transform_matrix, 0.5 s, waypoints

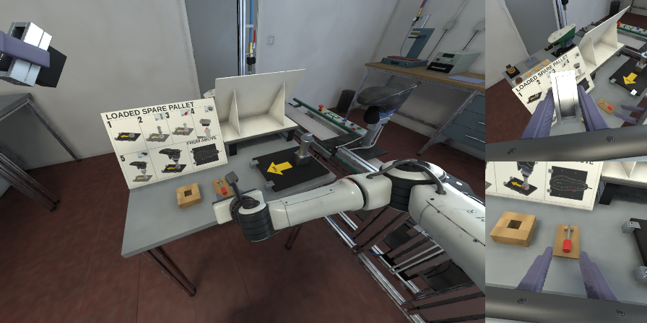R 505 19 61, 74 25 -63, 31 -95 -1, 50. L 466 296 481, 77 -28 -57, -34 -94 0, 40. Base. Head -5 41. Camera 154 -7 521, 75 -6 -66, -8 -100 0
right matrix: 0.598 0.311 0.738 0.505 0.190 -0.950 0.247 0.019 0.778 -0.007 -0.628 0.061; gripper: 0.050
left matrix: 0.539 -0.339 0.771 0.466 -0.194 -0.941 -0.278 0.296 0.820 0.001 -0.573 0.481; gripper: 0.040
base: 0.000 0.000 0.000
head: -0.080 0.720

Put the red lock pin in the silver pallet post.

right matrix: 0.599 0.311 0.738 0.551 0.190 -0.950 0.247 0.032 0.778 -0.008 -0.628 0.026
left matrix: 0.538 -0.339 0.772 0.466 -0.193 -0.941 -0.278 0.296 0.821 0.001 -0.571 0.482; gripper: 0.030
